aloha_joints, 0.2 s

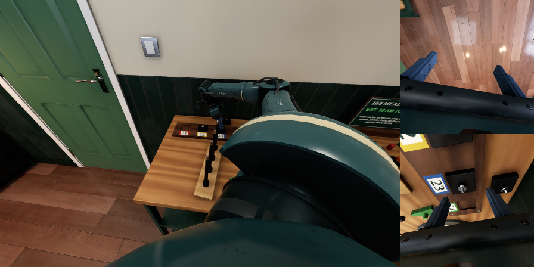R joints 78 76 -91 70 -105 96 -41, 359 -629 64, -34 -24 -91, 58 -82 1, 70. L joints -32 79 57 122 95 -115 32, 291 439 220, 0 0 -100, -12 99 0, 110. Torso joints 364. Base. Head -53 40. Camera 81 -68 501, 46 -61 -64, -80 -60 0
[-0.556, 1.387, 0.989, 2.129, 1.658, -2.011, 0.564, 1.00, 1.362, 1.332, -1.588, 1.223, -1.827, 1.669, -0.707, 0.64, 0.364, 0.000, 0.000, 0.000, -0.924, 0.699]

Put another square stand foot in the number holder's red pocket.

[-0.556, 1.387, 0.989, 2.129, 1.658, -2.011, 0.564, 1.00, 1.380, 1.409, -1.571, 1.279, -1.889, 1.579, -1.010, 0.64, 0.363, 0.000, 0.000, 0.000, -0.924, 0.699]
